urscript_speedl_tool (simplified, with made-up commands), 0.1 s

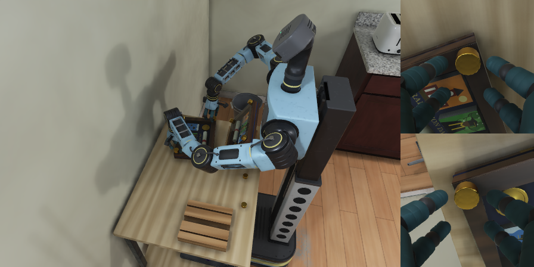R 41 1024 1096, -5 100 2, -41 0 -91, 37, tips 19 -26 131, 19 27 132, -19 26 131, -19 -26 131. L -136 1023 873, 3 100 4, -89 0 45, 36, tips 19 26 131, 19 -26 131, -19 -26 131, -19 26 131. Base. Camera 1089, -2 73 68, 100 2 0

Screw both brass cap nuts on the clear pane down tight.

right: speedl(in_tool([-0.001, 0.038, 0.000, -0.09, -0.06, -2.26]), a=5)
right: rq_move(171)
right: set_thumb([0.000, 0.000, 0.000])
right: set_index([0.000, 0.000, 0.000])
right: set_middle([0.000, 0.000, 0.000])
right: set_ring([0.000, 0.000, 0.000])
left: speedl(in_tool([0.005, 0.042, 0.008, -0.10, -0.01, -2.22]), a=5)
left: rq_move(172)
left: set_thumb([0.000, 0.000, 0.000])
left: set_index([0.000, 0.000, 0.000])
left: set_middle([0.000, 0.000, 0.000])
left: set_ring([0.000, 0.000, 0.000])
set_base([0.000, 0.000, 0.00])
